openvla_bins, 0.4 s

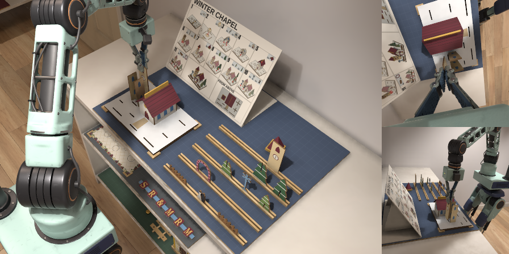R -166 -211 1370, 0 63 77, -73 53 -43, 3. Base. Camera 1914, 0 -64 -77

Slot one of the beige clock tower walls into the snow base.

125 136 128 128 130 132 0 128 128 128
